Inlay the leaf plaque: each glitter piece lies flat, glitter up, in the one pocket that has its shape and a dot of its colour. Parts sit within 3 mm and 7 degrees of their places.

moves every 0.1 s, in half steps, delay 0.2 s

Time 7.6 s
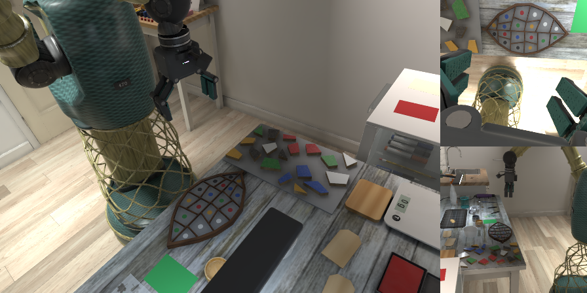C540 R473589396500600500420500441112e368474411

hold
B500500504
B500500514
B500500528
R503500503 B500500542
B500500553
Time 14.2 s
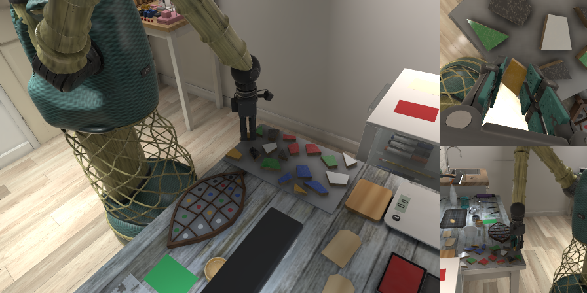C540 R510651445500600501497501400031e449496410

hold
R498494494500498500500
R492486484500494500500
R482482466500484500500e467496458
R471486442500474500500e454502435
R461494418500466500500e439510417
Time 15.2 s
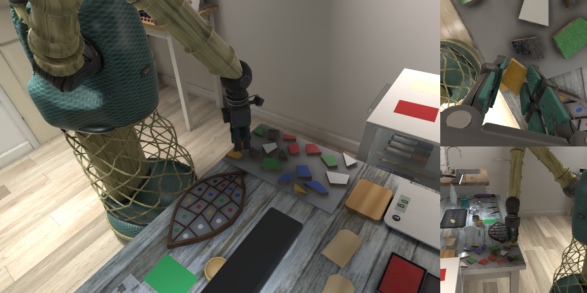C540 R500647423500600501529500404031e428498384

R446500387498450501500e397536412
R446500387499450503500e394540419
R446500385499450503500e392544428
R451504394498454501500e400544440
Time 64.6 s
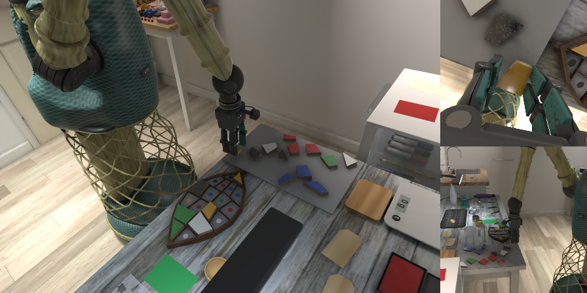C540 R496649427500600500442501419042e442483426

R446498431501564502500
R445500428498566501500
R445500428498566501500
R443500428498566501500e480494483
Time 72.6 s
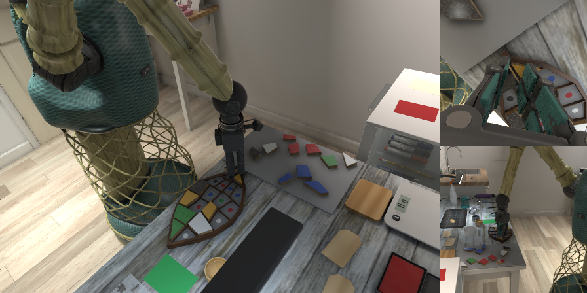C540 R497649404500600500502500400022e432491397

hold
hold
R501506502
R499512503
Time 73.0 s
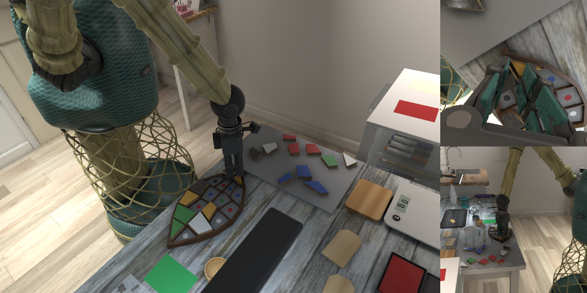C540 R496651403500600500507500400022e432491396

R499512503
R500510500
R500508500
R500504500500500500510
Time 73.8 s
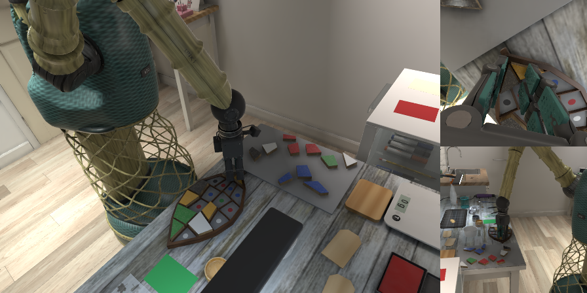C540 R496654403500600501507501400028e434493396

R501492502
R503484501500502500509
R510480499500506500500
R523480494500510500500
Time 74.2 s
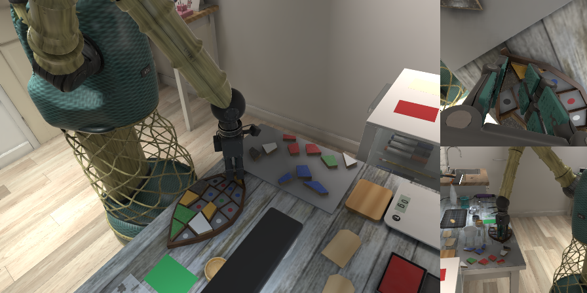C540 R496652403500600501506501400030e433492396

R546484487500520500500e511506503
R570490481500532500500e529516505
R591496476500542500500e548526512
R605498474500548500500e558534517
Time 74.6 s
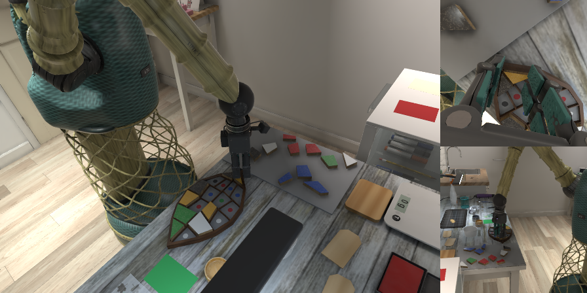C540 R505649401500600501491501400038e436493397

R611500472500550500500e564538521
R613500471499550498500e567542524
R613500471497550499500e565544525
R610500470497550499500e565550525
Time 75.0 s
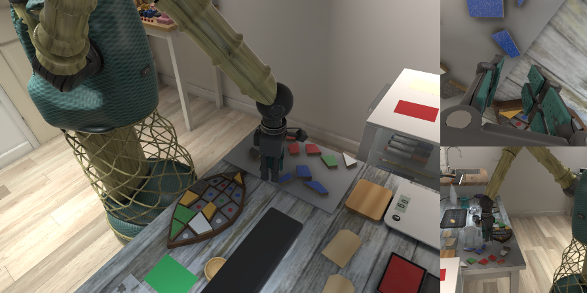C540 R529649394499600501456501410038e449501401

R597506475499544498500e559548525
R580510480499536498500e551546521
R556514486499526498500
R533516491499516498500
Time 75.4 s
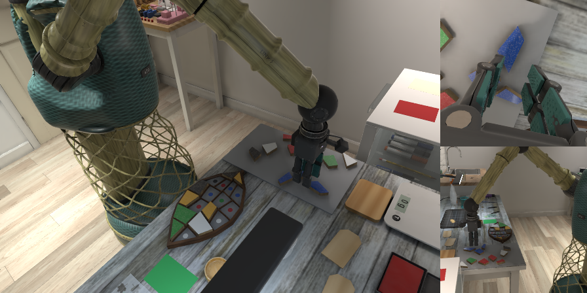C540 R548649389499600501431500428038e460510405

R513510496
R504502499
hold
hold
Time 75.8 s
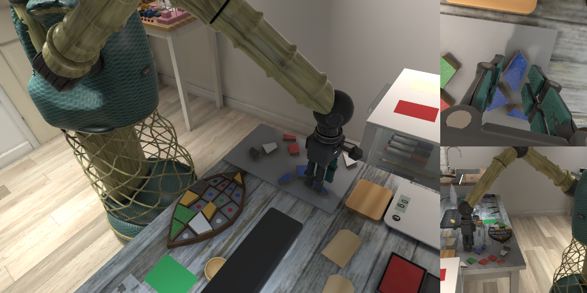C540 R555652388500600501424500435038e466516407

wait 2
R498510501
R498520501
R500522500
R500516500
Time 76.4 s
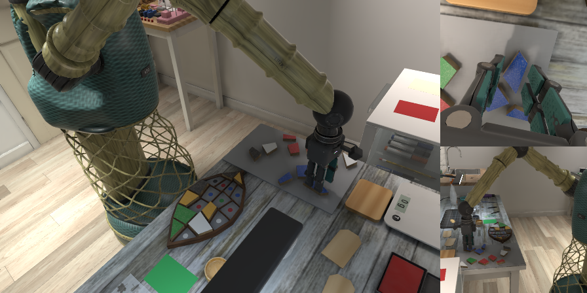C540 R554653388500600500424500435038e466517407

R500508500
R501502502500500500489
hold
R500500500
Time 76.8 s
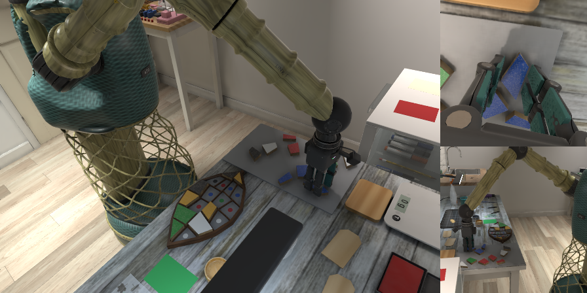C540 R555657388500600500424500435038e467519406

R500500500500500500493
R500498500
R498492501
R498482501
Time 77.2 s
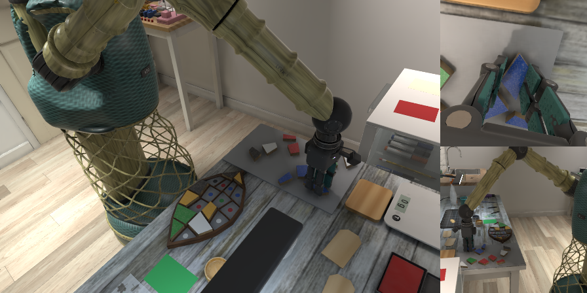C540 R555657388500600501424500435030e467519406

R500472500
R500468500
R494472502500494500500
R485478501500484500500
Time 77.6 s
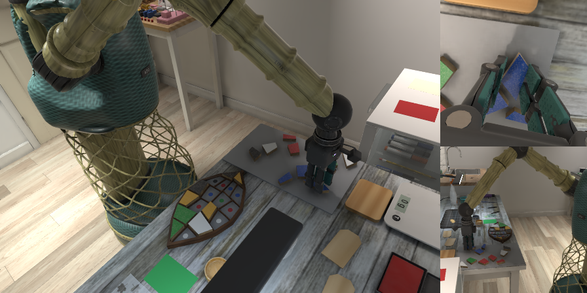C540 R554653388500600500424500435030e466517407

R470484499500468500500
R458488499500454500500
R445494499500440500500
R436496498500430500500e444480445
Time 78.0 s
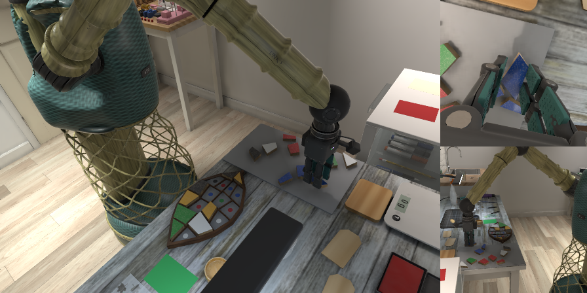C540 R550648387500600500437500423030e459511403

R430500500501426502500e440486440
R430500500501424502500e439488442
R430502500501424502500e440492444
R432498499500426500500e438494447
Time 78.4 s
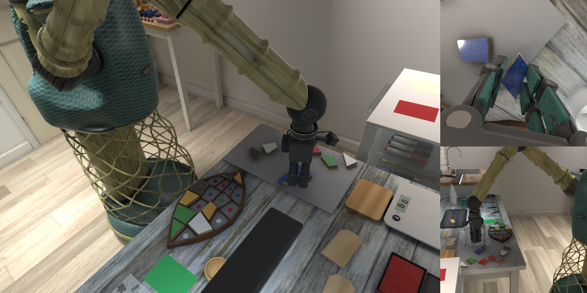C540 R536648387500600500484500401030e447507391

R432500499500426500500e438498447
R432500499501424502500e436502445
R432500499501424502500e436504447
R432500499501426502500e434506448
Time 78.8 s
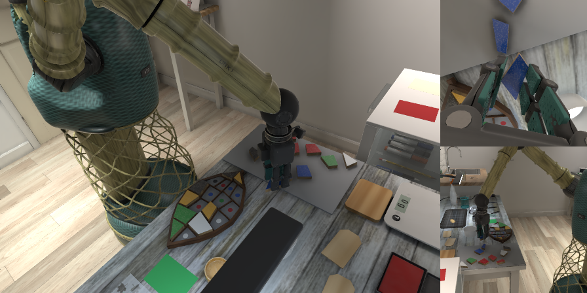C540 R523648387501600500534500406030e437506383

R430500500500424500500e431508449
R432502499500426500500e434512452
R441506500498436501500e443514460
R454508500499448503500e458516468
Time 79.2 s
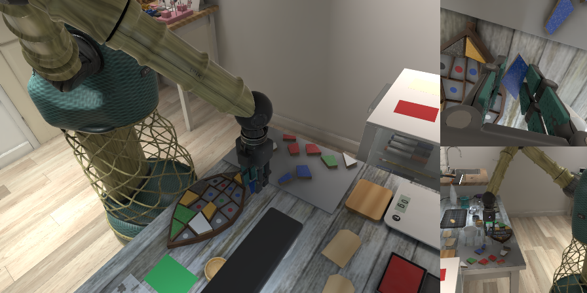C540 R506648387500600500584500445030e418508369

R466514500501462502500e474514477
R481516500501476502500e489510487
R490510501
R498502501500498500500
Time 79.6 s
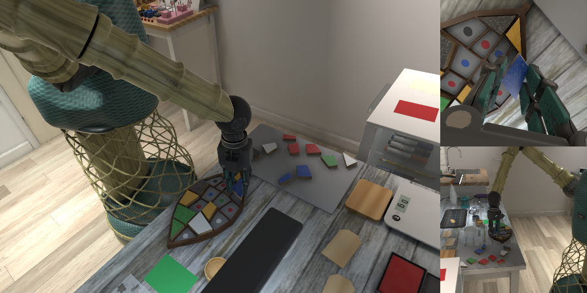C540 R497650387500600500598500478030e412511364

hold
hold
R501506502
R501512502
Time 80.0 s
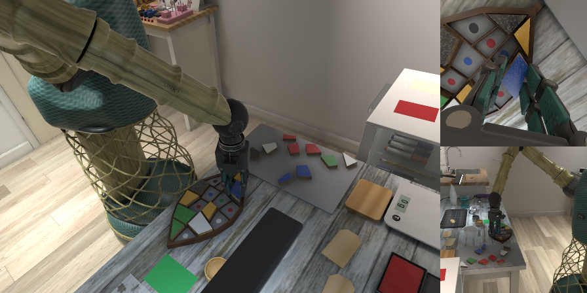C540 R496651387500600500598500481030e412511363

R501512502
R500510500
R498510501
R499510503
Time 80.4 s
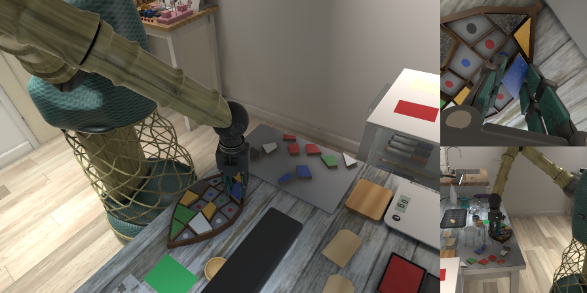C540 R497653387500600500598500481030e413512363

R501506502
R500502500500502500510
R500502500500500500506
hold
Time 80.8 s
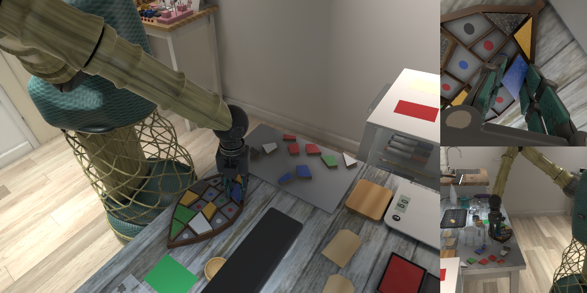C540 R496655387500600500598500480030e414513364

R501500502500500500500
R501496502
R501486502
R501478502500500500515
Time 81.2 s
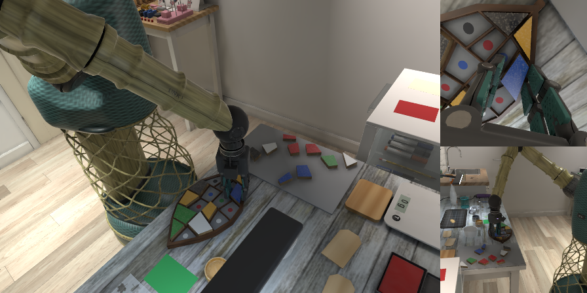C540 R496655387500600500598500480037e414513364

R509476508
R521478514
R545484527500498500500e532500513
R564490542500496500500e553506521
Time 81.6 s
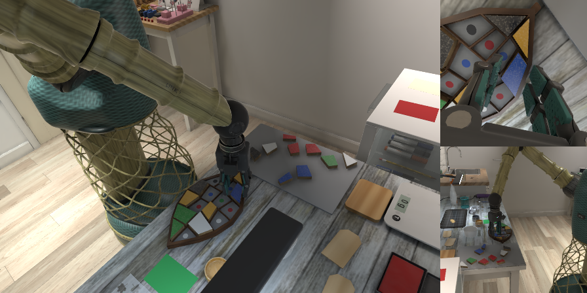C540 R498651388500600500598500480052e414511365

R585494554e574510533
R596498563500496500500e587514541
R601498566500496500500e590518544
R603500565499496498500e587522547
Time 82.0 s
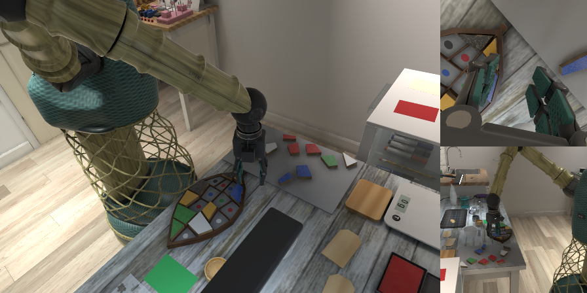C540 R510649395500600500598500482052e424512369

R603500565499496498500
R603500565501496497500
R604498567501496497500
R601502564499496498500
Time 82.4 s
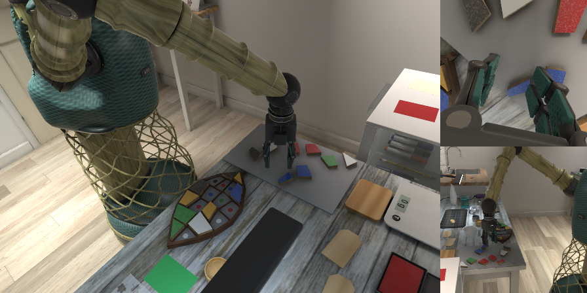C540 R535649411499600500599501485052e448518382

R590506557499496498500
R574510547501496497500e554538535
R550512532e537532522
R528514516499498498500e523522513
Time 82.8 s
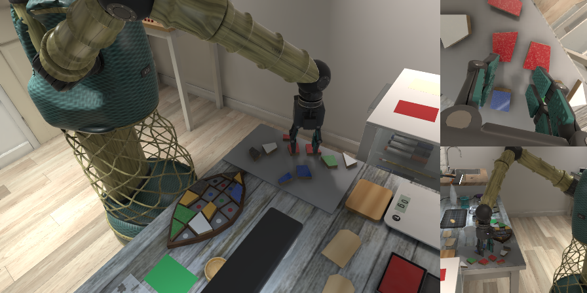C540 R556650424499600500599501488052e463526393

R513508506e513510506
R505502503
hold
hold
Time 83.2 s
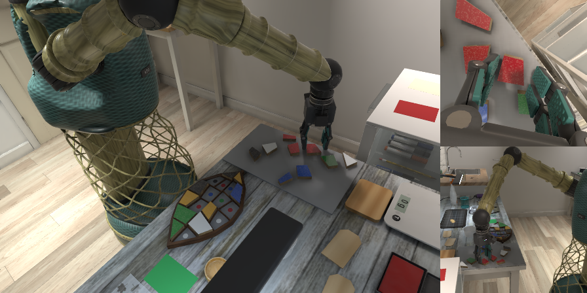C540 R561652428499600500599501489052e466528395

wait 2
R500510500
R500520500
R498522501
R498516501
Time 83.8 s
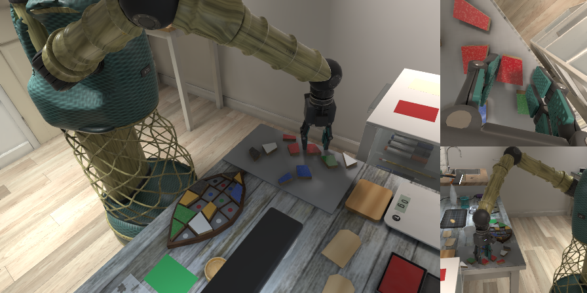C540 R562654428500600500599500489051e467529396

R501508502
R501504502500500500489
hold
hold
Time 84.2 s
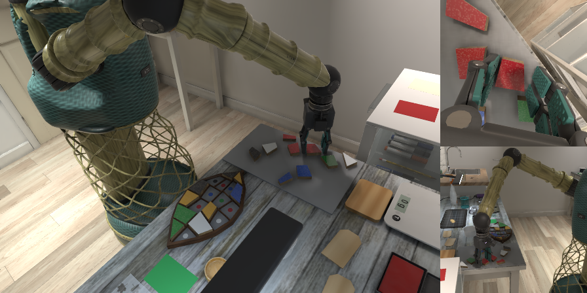C540 R562657428500600500599500489052e468531396

R500498500500500500493
R500498500
R500490500
R500480500
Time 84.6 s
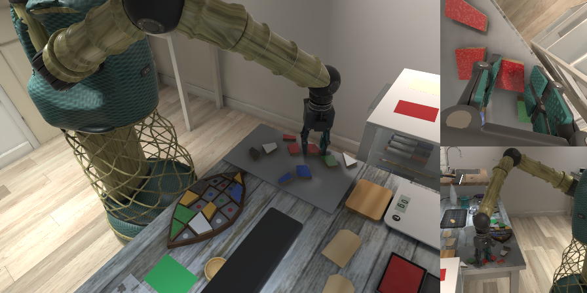C540 R561657428500600500599500489044e468531396

R500472500
R498470501
R492474494500504500500
R480478483500508500500
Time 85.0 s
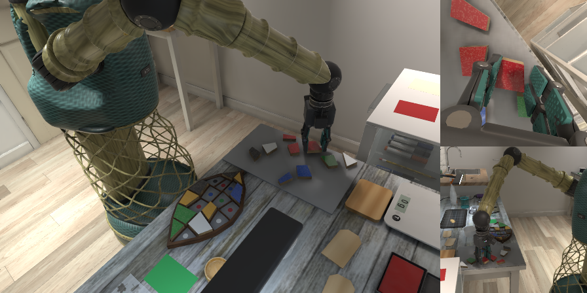C540 R561653428500600500599500489044e467529396

R460482469500514500500
R441488454501520502500e453470465
R424494441501526502500e441468456
R412498430500530500500e433464457
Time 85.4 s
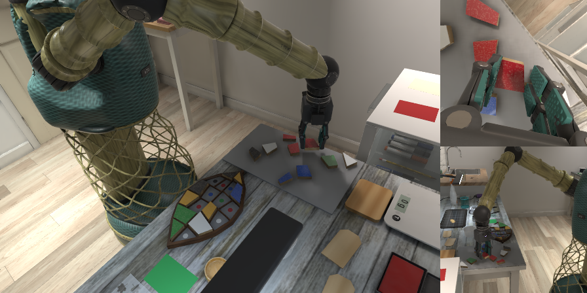C540 R557648424500600500599500483044e462523393

R409498427500532500500e430462460
R407498427501534502500e429464462
R407500427499534503500e429468464
R406500426499532503500e428470467
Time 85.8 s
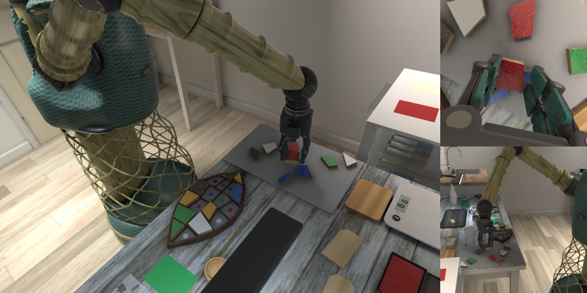C540 R536647408501600500591499460044e444514382

R406498426501532502500e427470469
R407498427501534502500e427474471
R407500427499534503500e426476474
R411502428498532501500e429480477
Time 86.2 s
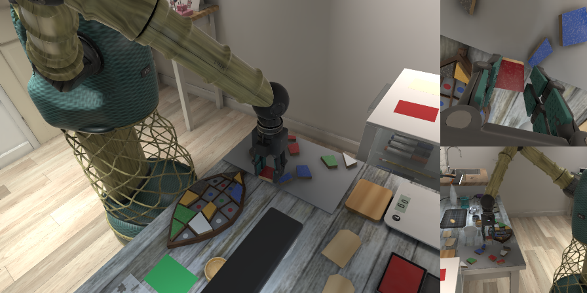C540 R516648392500600501578500438044e427507375

R419504434498528501500e439484480
R432508447499522503500
R455514464499516503500
R474516479499510503500
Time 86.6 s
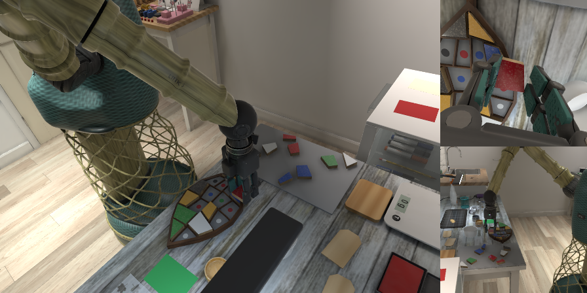C540 R497648377501600501563500422044e413504370

R489510491
hold
hold
hold
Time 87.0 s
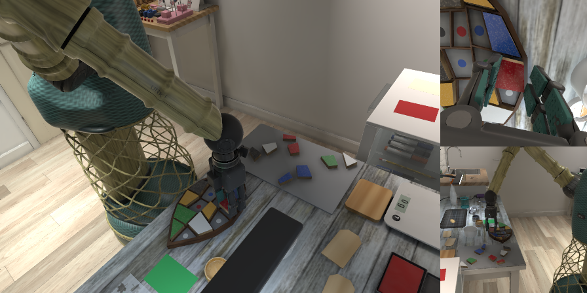C540 R492651373499600500558501418044e412504369

R500506500
R498512501
R499512503
R501510502499500498500
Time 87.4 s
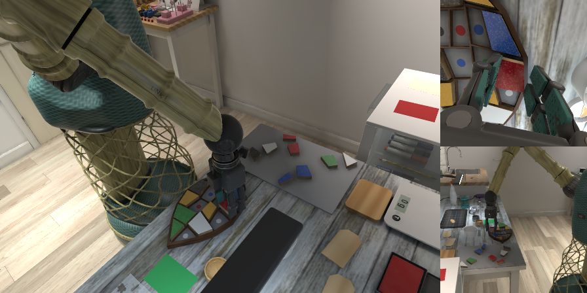C540 R492652373499600500558501418044e413505369

R500510500
R500510500
hold
R501502502500500500510
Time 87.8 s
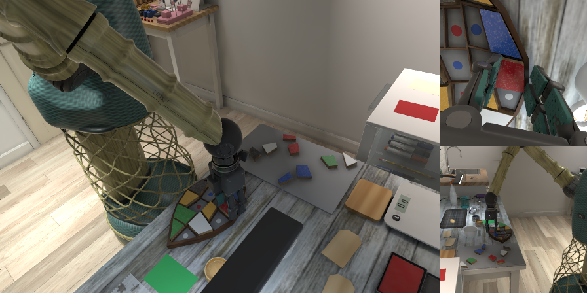C540 R492655373500600500558500418044e414505369

R501500502500500500506
hold
hold
R498498501
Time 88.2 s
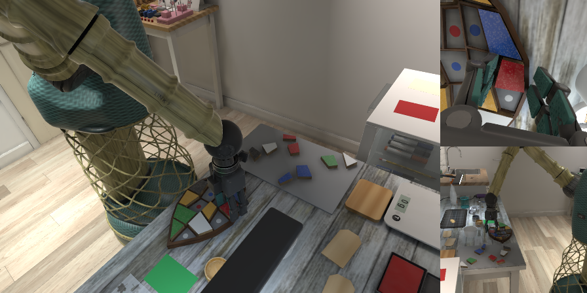C540 R492655373500600500558500418050e415506369

R498488501
R501478502
R506474511
R512476523
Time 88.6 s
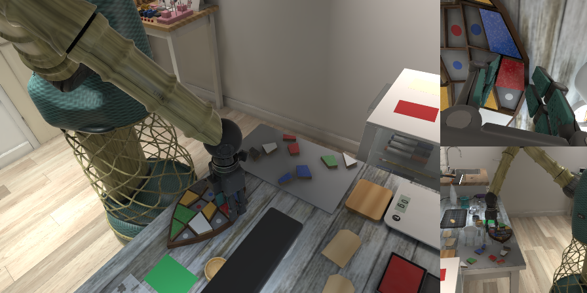C540 R492653373500600500558500418050e413505369

R524482543e516490518
R534488560
R545494580
R551496593500498500500
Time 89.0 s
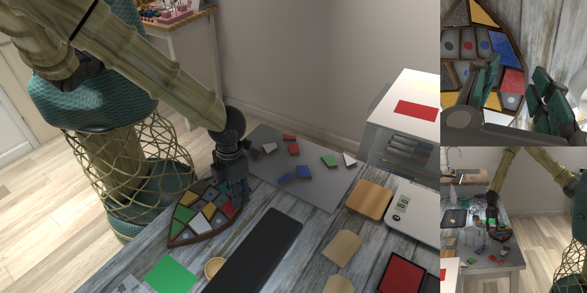C540 R496649380500600500558500418050e415502372

R555498598
R555500598e564498548
R555500598
R553500598502498499500
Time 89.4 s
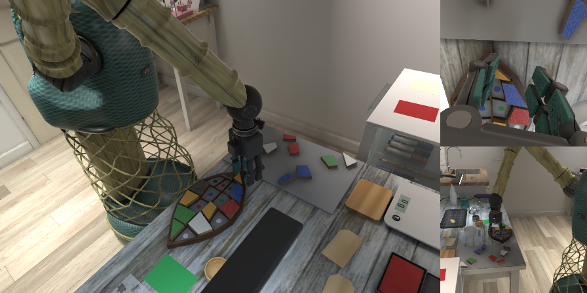C540 R508649402500600499558500419050e432500386

R554498600
R553500596
R546506584e551510546
R539510569
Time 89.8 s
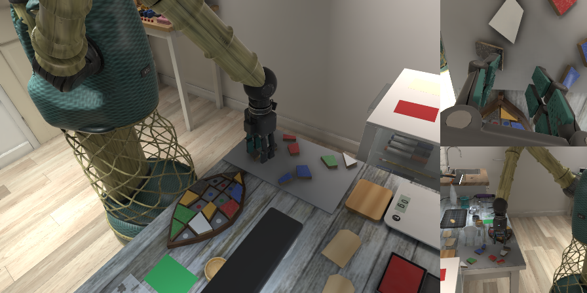C540 R518649420499600500559500419050e442500396

R528512548
R516514529
R506508513
hold
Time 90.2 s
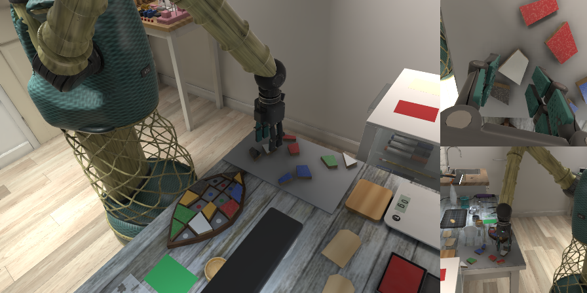C540 R526651434499600500559500419050e453502405

R500500500
hold
R500502500
R500510500
R500518500
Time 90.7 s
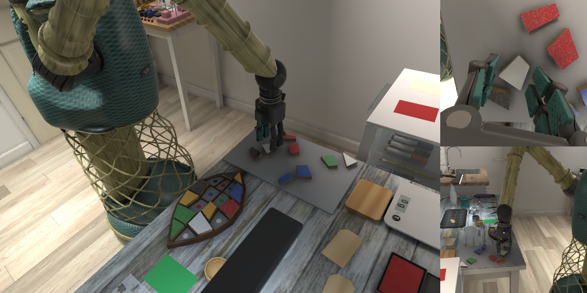C540 R526652435500600500559500419050e454503406

R500518500
R500514500
R500508500
R500504500500500500488
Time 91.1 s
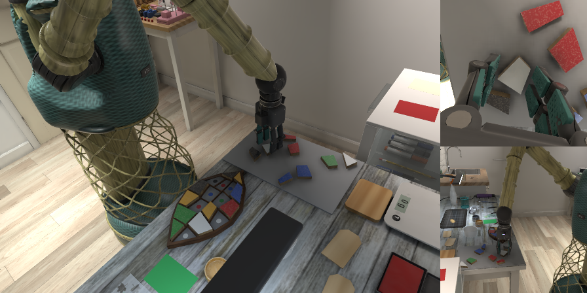C540 R526655435500600500559500419050e456505407

hold
hold
R501500502500500500494
R501498502
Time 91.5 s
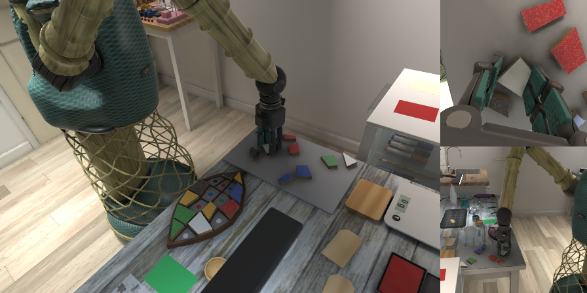C540 R526656434500600500559500419042e457505407

R500490500
R498482501
R498474501
R500470500
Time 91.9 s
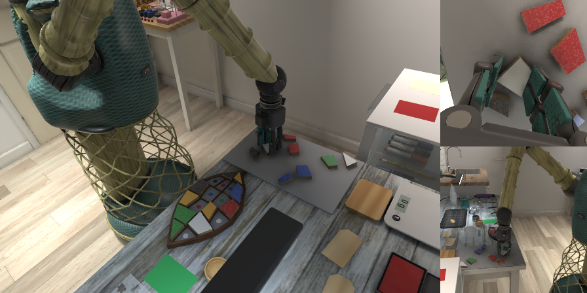C540 R526655434500600500559500419042e455504406

R498472494500506500500
R491478486500516500500
R483484474500530500500e478482497
R474490460500544500500
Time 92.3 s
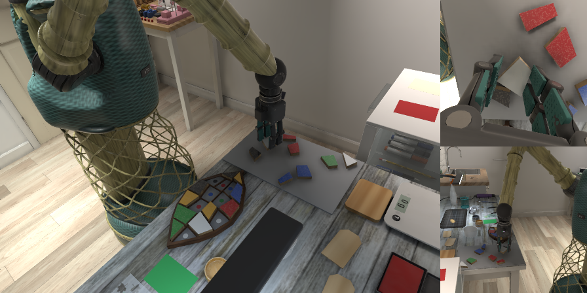C540 R526650434500600500558500418042e453501406

R467496445500558500500
R463498438500568500500
R460498437500572500500
R460498435498572501500
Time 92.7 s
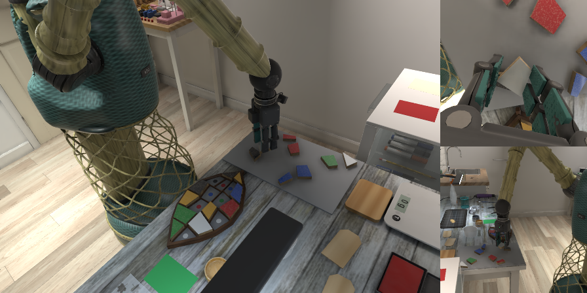C540 R521648426500600500529500404042e448497407

R462500435499572503500
R462500435501572502500e485484505
R460500435500572500500e484486503
R459498433498572501500e485486507
